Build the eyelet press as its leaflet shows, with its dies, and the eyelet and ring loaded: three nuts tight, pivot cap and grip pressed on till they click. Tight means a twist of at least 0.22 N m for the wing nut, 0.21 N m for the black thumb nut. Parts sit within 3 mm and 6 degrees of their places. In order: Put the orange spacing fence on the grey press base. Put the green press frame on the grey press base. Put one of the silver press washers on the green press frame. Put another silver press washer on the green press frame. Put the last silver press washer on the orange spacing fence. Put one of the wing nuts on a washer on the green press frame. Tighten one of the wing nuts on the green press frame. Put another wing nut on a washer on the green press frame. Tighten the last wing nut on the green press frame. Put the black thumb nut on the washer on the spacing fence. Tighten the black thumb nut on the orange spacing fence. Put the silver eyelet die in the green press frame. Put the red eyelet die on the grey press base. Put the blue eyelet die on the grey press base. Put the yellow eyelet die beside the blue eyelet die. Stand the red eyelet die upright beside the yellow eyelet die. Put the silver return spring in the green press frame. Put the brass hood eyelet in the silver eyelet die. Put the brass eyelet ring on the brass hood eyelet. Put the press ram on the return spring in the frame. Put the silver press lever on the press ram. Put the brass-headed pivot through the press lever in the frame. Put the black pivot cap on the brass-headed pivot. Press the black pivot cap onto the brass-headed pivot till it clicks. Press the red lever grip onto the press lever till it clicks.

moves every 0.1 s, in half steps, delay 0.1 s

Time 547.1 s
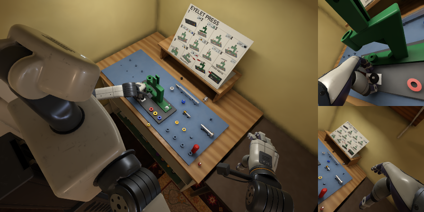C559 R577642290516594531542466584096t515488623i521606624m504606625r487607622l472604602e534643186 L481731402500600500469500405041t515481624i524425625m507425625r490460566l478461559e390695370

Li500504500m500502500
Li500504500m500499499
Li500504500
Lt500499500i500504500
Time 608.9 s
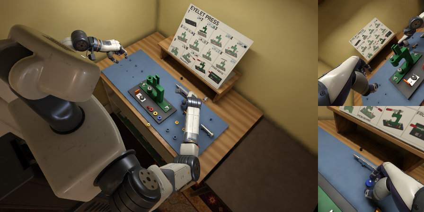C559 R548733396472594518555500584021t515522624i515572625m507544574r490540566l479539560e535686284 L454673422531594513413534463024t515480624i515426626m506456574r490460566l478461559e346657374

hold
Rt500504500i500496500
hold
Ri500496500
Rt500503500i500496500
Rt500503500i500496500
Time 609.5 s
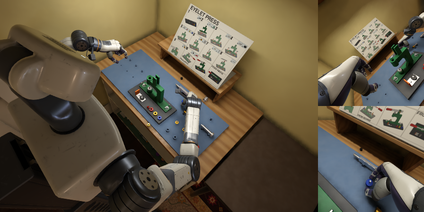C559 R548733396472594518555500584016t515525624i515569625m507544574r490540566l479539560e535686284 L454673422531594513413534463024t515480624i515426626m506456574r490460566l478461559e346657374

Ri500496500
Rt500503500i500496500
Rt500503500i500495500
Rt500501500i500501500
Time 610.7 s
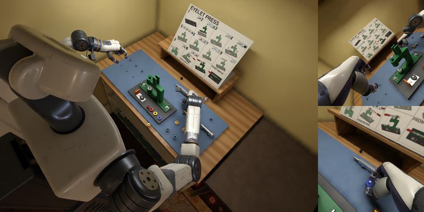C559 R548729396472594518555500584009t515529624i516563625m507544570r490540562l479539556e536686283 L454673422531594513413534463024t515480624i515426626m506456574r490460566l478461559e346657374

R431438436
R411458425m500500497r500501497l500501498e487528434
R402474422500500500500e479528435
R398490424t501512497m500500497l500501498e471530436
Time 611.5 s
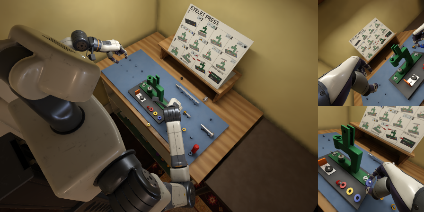C559 R517714369473594520555498583009t515529624i516563625m507545563r490541557l478541552e529696260 L454673422531594513413534463024t515480624i515426626m506456574r490460566l478461559e346657374

R474552485r499501499
R492538497
hold
hold
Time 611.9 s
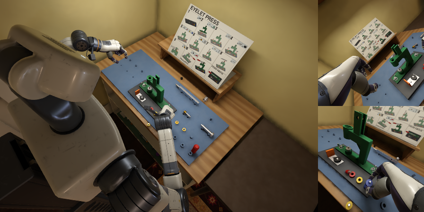C559 R510723365473594520555498583010t515529624i516563625m507545563r490542556l478542551e524698254 L454673422531594513413534463024t515480624i515426626m506456574r490460566l478461559e346657374

hold
R500504500498500505500
R501508502496500506500
R503510501496500506500
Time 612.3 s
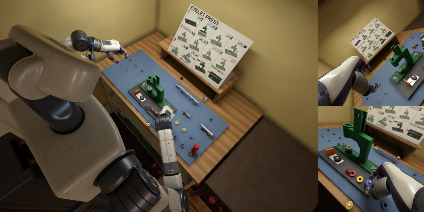C559 R510725365472594519555500583010t515529624i516563625m507545563r490542556l478542551e524698254 L454673422531594513413534463024t515480624i515426626m506456574r490460566l478461559e346657374

R503508501
R502508499
R500510500
R500512500
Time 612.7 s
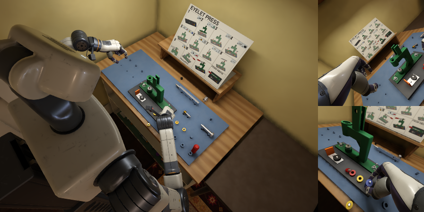C559 R510726365470594518555502583010t515529624i516563625m507545563r490542556l478542551e524698255 L454673422531594513413534463024t515480624i515426626m506456574r490460566l478461559e346657374

R500510500
R500506500
hold
hold
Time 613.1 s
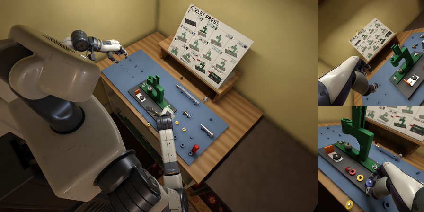C559 R510728365470594518555502583010t515529624i516563625m507545563r490542556l478542551e524698254 L454673422531594513413534463024t515480624i515426626m506456574r490460566l478461559e346657374

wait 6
Rt502509498i501492498r500501500 Lt500496501i500504500
Rt500503499i500497499 Lt501496500i501506499
Rt500499500i500501500r500499500 Lt500497500i500503500
R500498500t500497500i500503500r500499500 Li500501500
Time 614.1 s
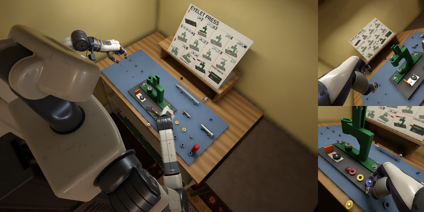C559 R510728365470594518555502583010t515529624i515563625m507545563r490543556l478542551e524698254 L454673422531594513413534463020t515478625i515429625m506456574r490460566l478461559e346657374

Rt500495500i500505500
Rt500493500i500507500m500499505r500500503l500499504
Rt500495500m500498507r500499504l500499503
Rm500498507r500499507l501498506
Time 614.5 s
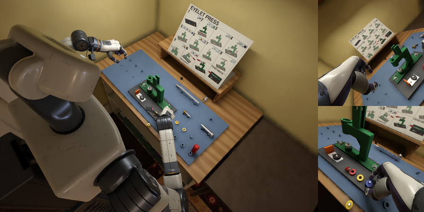C559 R510728365470594518555502583018t515524624i515569625m507545564r490541557l478541551e524698254 L454673422531594513413534463019t515476624i515430626m506456574r490460566l478461559e346657374

R502498499m499500506l500500503
R504488498m499500505r500500504l500500503
R508474494r500500502l500500502 L503502497
R517458488m500500502r500500502 L510508483497498503500
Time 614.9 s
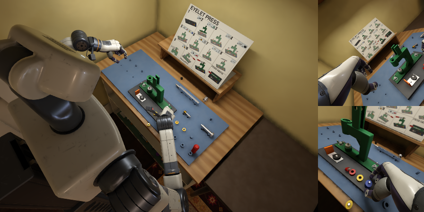C559 R510728365470594518555502583021t515521624i515572625m506543571r490540563l478540556e524698254 L454673422531594513413534463019t515476624i515430626m506456574r490460566l478461559e346657374

R526446478 L523518466491496508500
R542436460r500500501l501500501 L537532445483496516500
R555434444 L547540432478496520500
R551448446e546470454 L541536437481498521500
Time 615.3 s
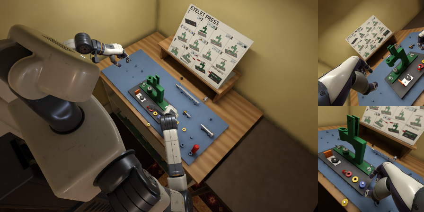C559 R514719362470594518555501583022t515521624i515572625m506543574r490540565l478540558e529696252 L457676418528596509413529460019t515476624i515430626m506456574r490460566l478461559e348655379

R540464455l500499501e536474461 L531528450486502517500
R530474463e527478467 L526524459490504513500e528438562
R527474467e522478469 L523524462490506513500e531432563
R529474466e523476466 L523524462490506513500e538460553
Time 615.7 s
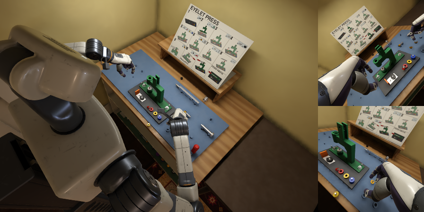C559 R523709352470594518555501583022t515521624i515572625m506543574r490540566l479539559e536691243 L464683406515599498410513458019t515476624i515430626m506456574r490460566l478461559e353646392

R537474460 L526528459495508513500e543530530
R541470454 L533534449498514512500e554590510
R543468449 L536536441500518511500e563608499
R552462439501502502500 L540542431506520508500
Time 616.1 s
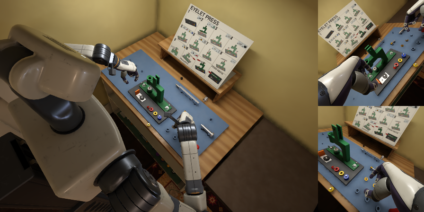C559 R530704344470594518555501583022t515521624i515572625m506543574r490540566l479539560e541685235 L469688398506600493408503461019t515476624i515430626m506456574r490460566l478461559e362648399

R564456425502506504500 L547552417511524506500
R574452414504508505500 L554562403512520503500
R575450410506508504500 L554562401509512501500
R570454414510508498500 L549560410
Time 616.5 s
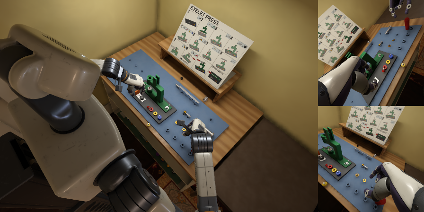C559 R543695330469593520558501582022t515521624i515572625m506543574r490540566l479539560e546673219 L479699381500600498403499476019t515476624i515430626m506456574r490460566l478461559e376670396

R564456421511506489500 L543560421502502499500
R556462428510504483500e484384407 L538558432
R550464438508500479500e471416427 L532554443
R542470445507496475500e451476445 L526550454
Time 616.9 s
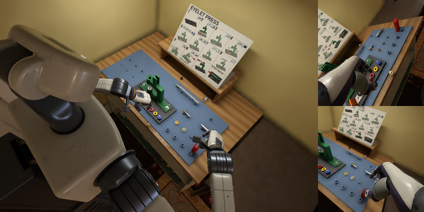C559 R556686314475593528561493579022t515521624i515572625m506543574r490540566l479539560e546651199 L488711365500600500402500479019t515476624i515430626m506456574r490460566l478461559e388686386

R542470445507496471500e428530459 L522548460
R550466433503494462500e416544460 L517548469
R559460419499492452500e410538462 L510548478
R560460420496492456500 L504532490
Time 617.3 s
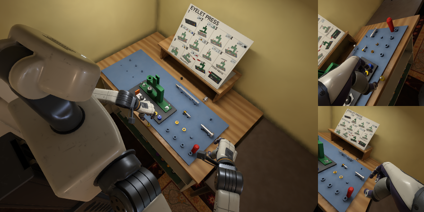C559 R564681305490594532557479580022t515521624i515572625m506543574r490540566l479539560e533651189 L492719358500600500402500479019t515476624i515430626m506456574r490460566l478461559e392692378

R552466432496492465500
R533480460498494479500
R514492483 L501502502
R504498498499500498500
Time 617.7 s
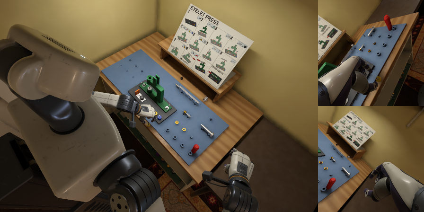C559 R576673290515594531544466583022t515521624i515572625m506543574r490540566l479539560e521655184 L493725355500600500402500479019t515476624i515430626m506456574r490460566l478461559e392693376

hold
hold
L500516500
L500532500
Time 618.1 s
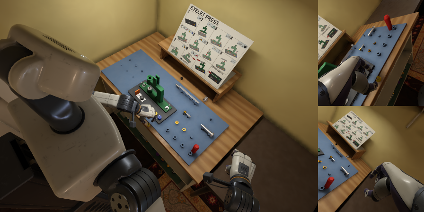C559 R577673289516594530544466583022t515521624i515572625m506543574r490540566l479539560e521655184 L493725356500600500402500479019t515476624i515430626m506456574r490460566l478461559e392693376

L500542500
L501540502
L500536500
L500526500
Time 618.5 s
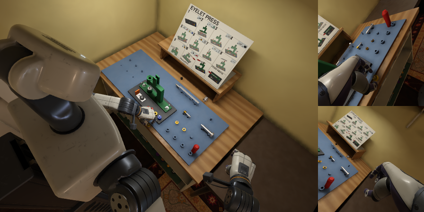C559 R577673289515594530544466583022t515521624i515572625m506543574r490540566l479539560e521655184 L493732356500600500402500479019t515476624i515430626m506456574r490460566l478461559e390693375

L500514500
L500506500
hold
Li500499500
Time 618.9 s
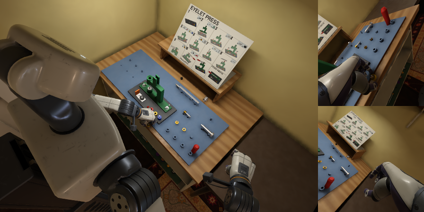C559 R577673289516594530544466583022t515521624i515572625m506543574r490540566l479539560e521655184 L494735356501600500402501479018t515476624i515431625m506456574r490460566l478461559e390693374

hold
Lt500496500i500504500
Lt500495500i500503500
Li500504500
Lt500496500i500505500
Lt500496500
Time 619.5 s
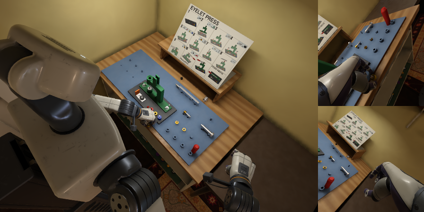C559 R577673289515594530544466583022t515521624i515572625m506543574r490540566l479539560e521655184 L494735356501600500402501479014t515473624i515431625m506456574r490460566l478461559e390693374

Lt500496500i500505500
Lt500496500i501507500
Lt500496500
Lt500496500i501509499
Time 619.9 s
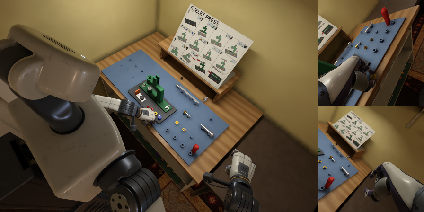C559 R577673289515594530544466583022t515521624i515572625m506543574r490540566l479539560e521655184 L494735355501600500402501479009t515468624i515433626m507456574r490460566l478461559e390693374

Lt500500499i501506499
R500500500 Lt500496498i501511497m500500499r500500499
Lt500492497i502515496m500500497r500500497l501500498
Lt501489497i503517495
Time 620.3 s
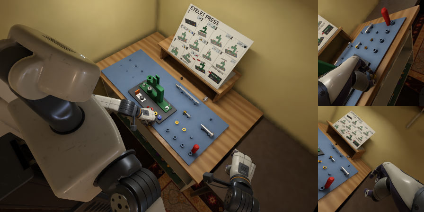C559 R577673289515594530544466583022t515521624i515572625m506543574r490540566l479539560e521655184 L494735356501600500402501479007t515467624i515434627m507456574r490460566l478461559e390693374

Lm500500497r500500497l501499497
L496494500m500500497r500500497
L496472502m500500497l501500498
L508442518i502514496m500500497r500500497l500500498
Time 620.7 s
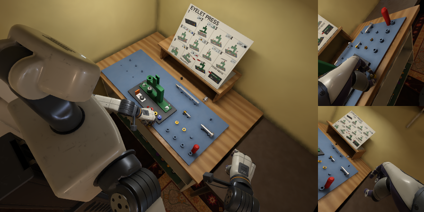C559 R577673289515594530544466583022t515521624i515572625m506543574r490540566l479539560e521655184 L494735356501600500402501479005t515466624i515436626m507456570r490460562l479460556e390693374

L525420544m500500497l500500498
L541426565502502499500
L549450579501502497500m500500497r500499497l500499498
L540486568
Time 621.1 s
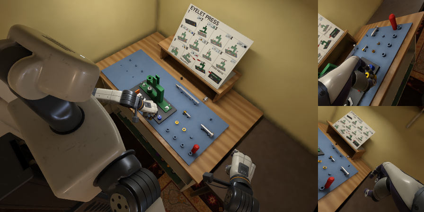C559 R577673289516594530544466583022t515521624i515572625m506543574r490540566l479539560e521655184 L498722363501600500402501479005t515466624i516437626m507456567r490460559l479460554e395692380

L522516543m500500497l500499498
L508528514
L502520504m500499498r499499499l500499499
hold
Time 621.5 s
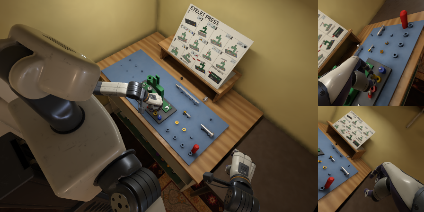C559 R577673290515594530544466583022t515521624i515572625m506543574r490540566l479539560e521655184 L503722372501600500402501480005t515466624i516437626m507456564r490459557l478459552e399690384

hold
Lr500498499
hold
L497502499503498497500
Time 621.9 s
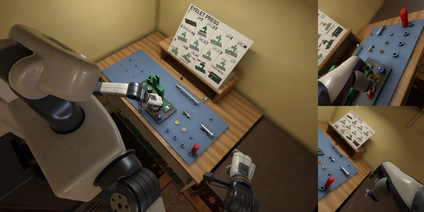C559 R577673289515594530544466583022t515521624i515572625m506543574r490540566l479539560e521655184 L503723372502600500402502479006t515466624i516437626m507455563r490458556l478458551e398690384

L497504497505498496500
L497506497506500493500
L497504499506500493500
L498504501505500496500
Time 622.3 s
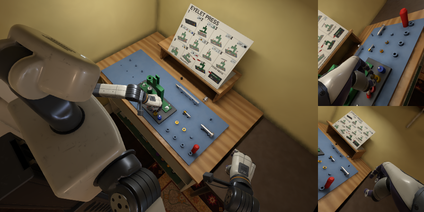C559 R577673289515594530544466583022t515521624i515572625m506543574r490540566l479539560e521655184 L503724372505600504402505479006t515466624i516437626m507455563r490457556l478458551e397690383

L499504498
L500508500
L500510500t502489496i501512496
L500512500
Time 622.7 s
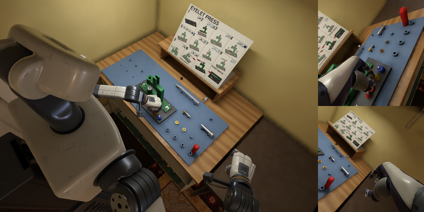C559 R577673289515594530544466583022t515521624i515572625m506543574r490540566l479539560e521655184 L503725372506600505402507479006t515466624i516437626m507455563r490457556l478458551e395691382

L500514500
L498514501
L498512501
hold
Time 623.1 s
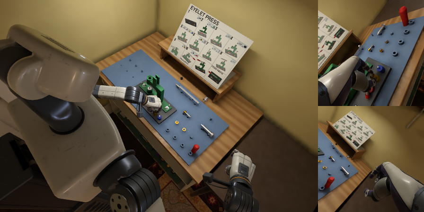C559 R577673289516594530544466583022t515521624i515572625m506543574r490540566l479539560e521655184 L503726372507600505403508479005t516465623i515435626m507455562r490457556l478458551e395691382

Lt501492498i502515496
hold
L496506502
L496498502
